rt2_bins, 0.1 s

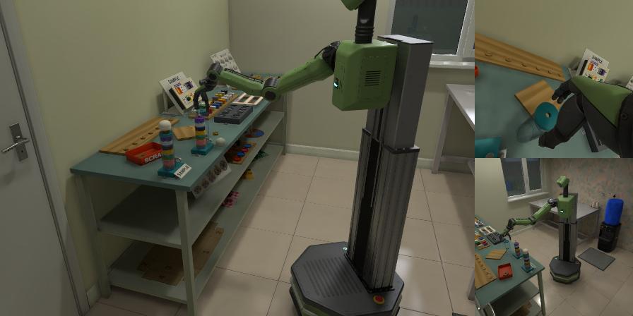R 624 -527 182, 0 0 -100, 53 -85 0, 75, tips 16 1 124, 23 92 126, 7 92 126, -10 40 66. Base. Camera 722 1327 741, -13 -90 -42, -99 16 -2

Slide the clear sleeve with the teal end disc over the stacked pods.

0 129 128 126 128 128 129 79 128 128 128 128 128 128 128 128 128 128 128 128 128 128 128
